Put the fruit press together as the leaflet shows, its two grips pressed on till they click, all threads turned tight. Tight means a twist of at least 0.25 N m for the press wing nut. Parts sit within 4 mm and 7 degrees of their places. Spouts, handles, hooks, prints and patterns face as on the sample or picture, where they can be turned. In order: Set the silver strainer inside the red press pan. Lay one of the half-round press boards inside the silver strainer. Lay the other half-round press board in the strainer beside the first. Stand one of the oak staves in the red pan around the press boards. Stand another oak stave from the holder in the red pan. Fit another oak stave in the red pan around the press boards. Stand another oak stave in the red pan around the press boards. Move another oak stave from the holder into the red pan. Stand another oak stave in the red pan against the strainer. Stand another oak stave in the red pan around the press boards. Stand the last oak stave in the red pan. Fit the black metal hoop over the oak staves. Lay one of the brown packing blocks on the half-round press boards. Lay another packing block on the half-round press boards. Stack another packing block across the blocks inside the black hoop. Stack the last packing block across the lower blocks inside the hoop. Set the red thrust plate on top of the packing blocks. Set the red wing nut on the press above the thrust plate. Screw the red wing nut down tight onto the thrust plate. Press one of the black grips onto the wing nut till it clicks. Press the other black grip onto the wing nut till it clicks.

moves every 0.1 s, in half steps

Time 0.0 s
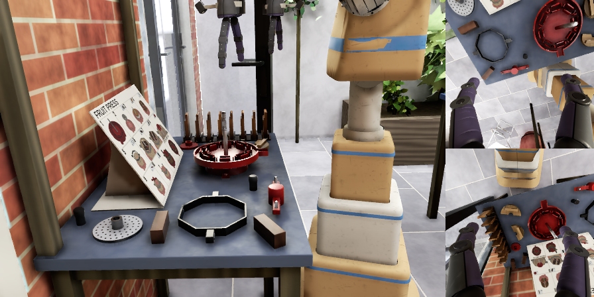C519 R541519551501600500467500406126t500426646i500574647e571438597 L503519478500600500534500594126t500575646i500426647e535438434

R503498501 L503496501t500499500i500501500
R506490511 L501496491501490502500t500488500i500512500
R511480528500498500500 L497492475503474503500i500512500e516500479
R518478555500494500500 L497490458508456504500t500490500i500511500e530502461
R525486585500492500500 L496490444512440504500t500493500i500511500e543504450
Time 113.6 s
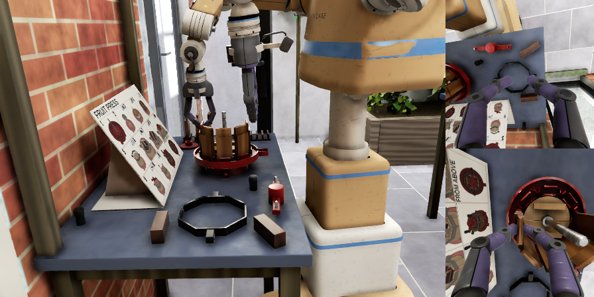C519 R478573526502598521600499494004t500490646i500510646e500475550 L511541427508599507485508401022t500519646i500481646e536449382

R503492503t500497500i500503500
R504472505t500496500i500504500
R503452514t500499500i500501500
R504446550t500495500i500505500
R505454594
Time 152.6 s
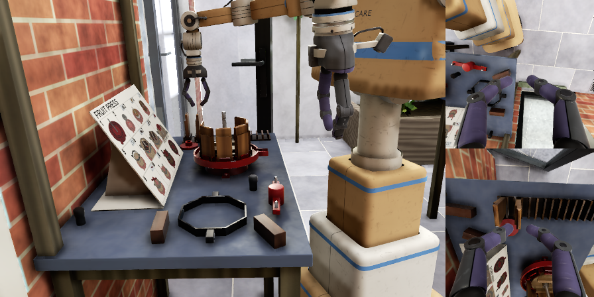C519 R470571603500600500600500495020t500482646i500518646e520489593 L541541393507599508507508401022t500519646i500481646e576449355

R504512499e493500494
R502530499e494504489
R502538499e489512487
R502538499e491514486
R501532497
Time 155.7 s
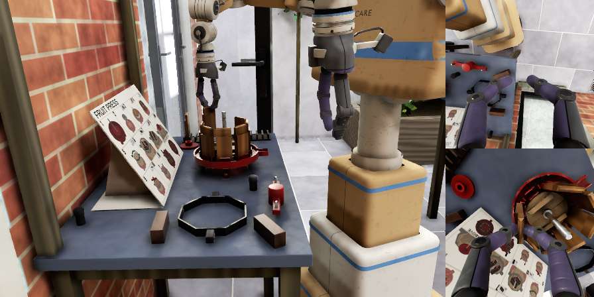C519 R484564540500600500568501427003t500491645i500511646e511474581 L541541393507599508507508401022t500519646i500481646e576448355

R505514485
hold
hold
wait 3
R503496501
hold
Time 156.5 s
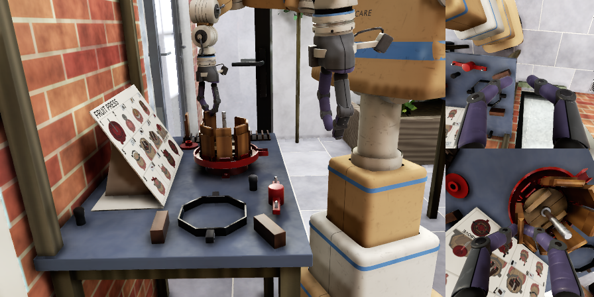C519 R485566538499600500567500425003t500491645i500511646e510475580 L541541393507599508507508401022t500519646i500481646e576448355

hold
hold
R502500499
R502504499499500498500
R502508499
R502508499
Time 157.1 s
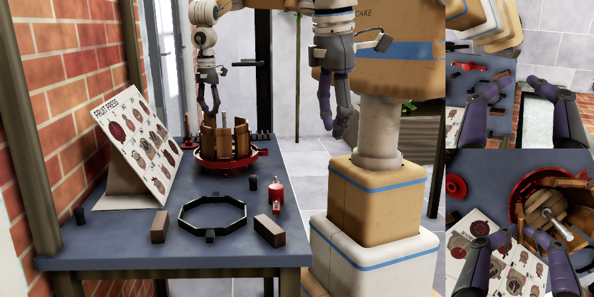C519 R484567538500600500567499426003t500491645i500511646e510475580 L541541393507599508507508401022t500519646i500481646e576448355

R502508499
R502508499
R503508501
R503508501
R502508499
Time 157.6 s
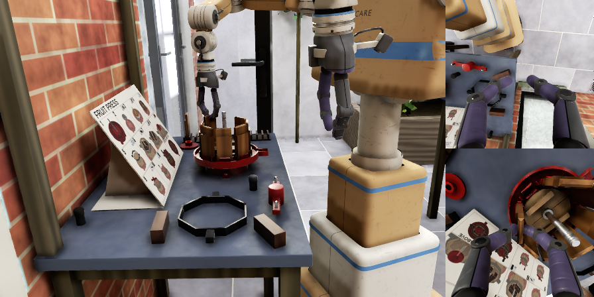C519 R484570538500600499567499425003t500491645i500511646e509477580 L541541393507599508507508401022t500519646i500481646e576448355

R502510499
R502510499
R504508499
R502504499
R503502501
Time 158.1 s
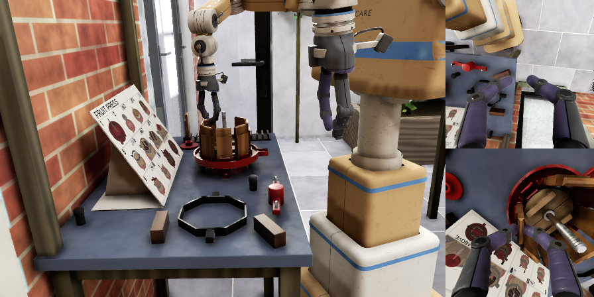C519 R484573538500600499567499425003t500491645i500511646e509478579 L541541393507599508507508401022t500519646i500481646e576448355

hold
hold
R502496499499500498500t500510496i500484493
Rt500504499i500494498
R502494499t500499500i500501500
R504490500t500497500i500503500
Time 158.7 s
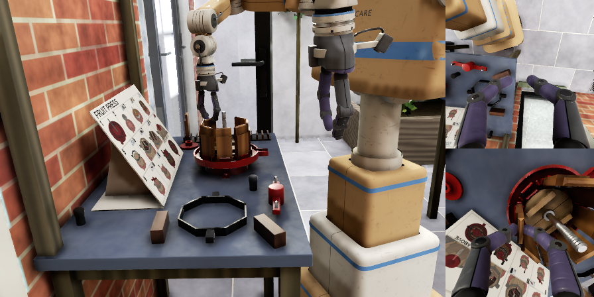C519 R484573538501600499567499426006t500490646i500512646e509478579 L541541393507599508507508401022t500519646i500481646e576448355

R504472500t500496500i500504500
R500454506501498502500t500501499i500499499
R486448537504488500500t500495500i500504500
R472454574511478500500t500495500e513474512
R464468599516472498500e509478507
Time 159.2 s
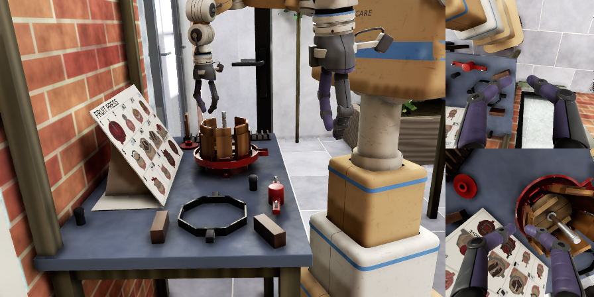C519 R481564546501600502572501431015t500484646i500516646e512474583 L541541393507599508507508401022t500519646i500481646e576448355

R460480609520464497500t500497500e506484504
R461490613524458495500e498492494
R459496612526454495500e490494485
R459500614529452491500
R459506612528452489500
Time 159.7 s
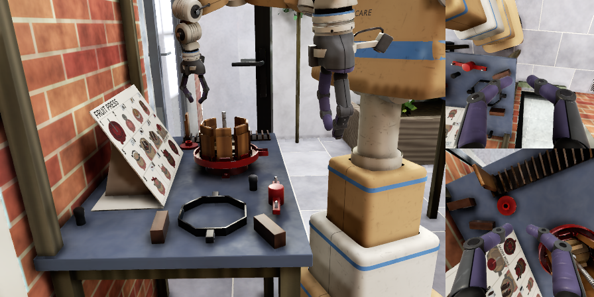C519 R470561575502598521592507462020t500481646i500518646e512471582 L541541393507599508507508401022t500519646i500481646e576448355

R459512612526456488500
R459516607522460490500
R462522599520468490500
R471528581517476494500e479544474
R482530554511484496500e482550481
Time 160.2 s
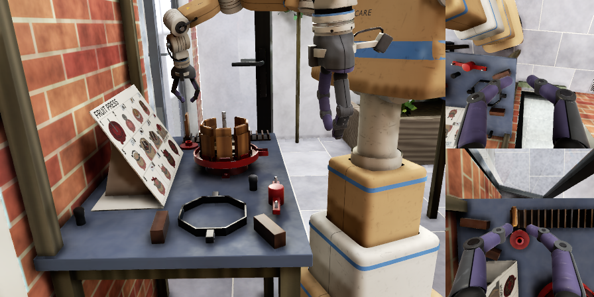C519 R460567600502593538600501492020t500481646i500518646e507477576 L541541393507599508507508401022t500519646i500481646e576448355

R490528531507488497500e485544484
R496514512
hold
hold
hold
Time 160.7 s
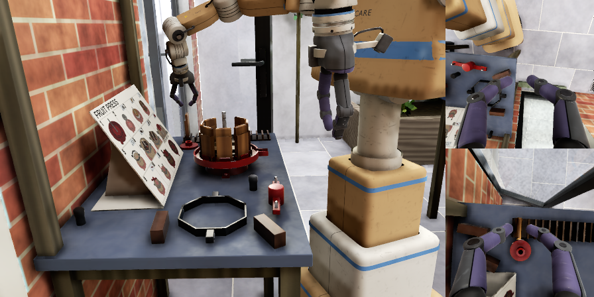C519 R459571605501591541600500498020t500481646i500518646e506483575 L541541393507599508507508401022t500519646i500481646e576448355

hold
hold
R506496498
hold
R506496498
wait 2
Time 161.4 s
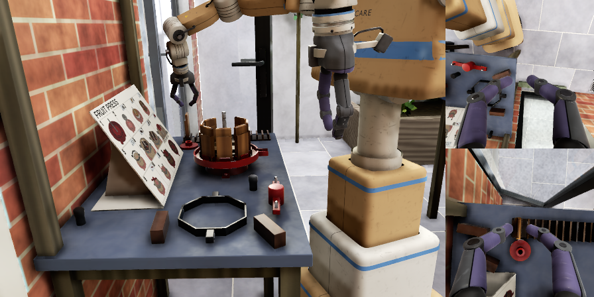C519 R459571605501591541600500497020t500481646i500518646e506483575 L541541393507599508507508401022t500519646i500481646e576448355

R503512497
R503528497
R501538497500502500500
R501538497
R502532495
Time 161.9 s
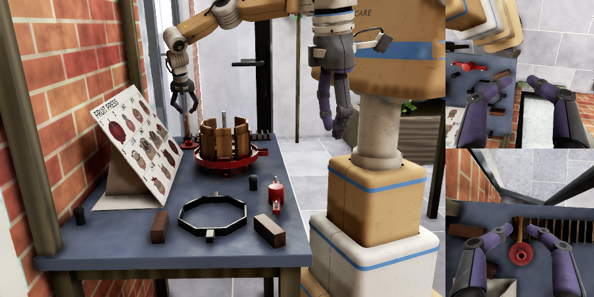C519 R458579605502591541600499496020t500481646i500518646e504488572 L541541393507599508507508401022t500519646i500481646e576448355

R503522497t500505500i500496500
R503512497
Rt500505500i500496500
Rt500505500i500496500
Rt500505500i500496500
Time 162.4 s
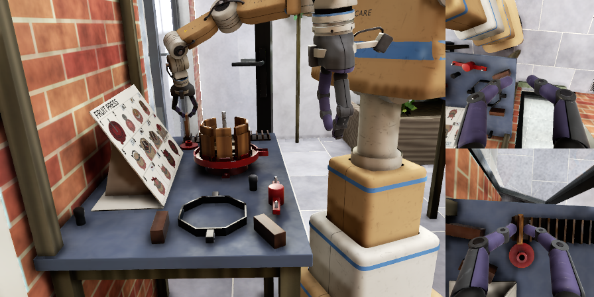C519 R458582604502591541600500497008t500488646i500513646e504491570 L541541393507599508507508401022t500519646i500481646e576448355

Rt500505500i500496500
Rt500502499i500497499
R506494500t500507497i500488495
R506482500t500512494i500480490
R504466499t500514493i500479489
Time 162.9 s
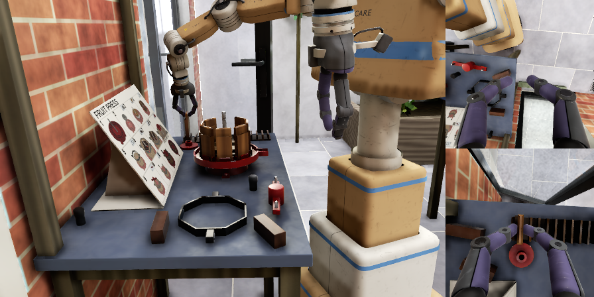C519 R458581604502591541600500497004t500490646i500510646e504490571 L541541393507599508507508401022t500519646i500481646e576448355

R504446499t500515493i500479490
R509432495498504501500i500479490e506468517
R531428475495518504500e516460532 Le496502501
R557432453491536505500e526458541
R573444432489552506500e522454530
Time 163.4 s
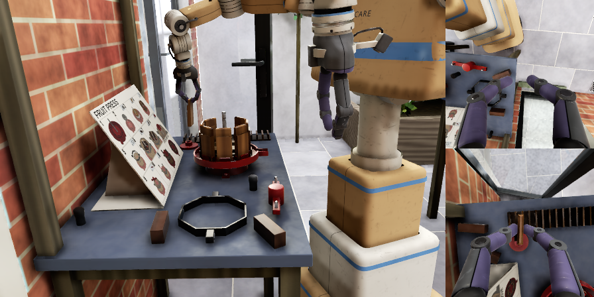C519 R465565598505593536598503480003t500491645i500511646e509480580 L541541393507599508507508401022t500519646i500481646e576449355

R578460422489562504500e513454512
R574474417488568502500e503456497
R569484421489572500500e498468490
R560488422490574497500e495480487
R555490424494574496500e492488484
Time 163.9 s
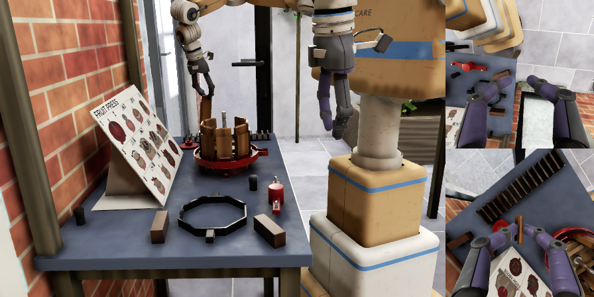C519 R482560578520596521570501428003t500491645i500511646e512471582 L541541393507599508507508401022t500519646i500481646e576448355

R549494420495572493500e489494481
R547496414496572491500e488492479
R547500403500572489500e484496474
R545504398501570487500e480502469
R539512398501560487500e475510462
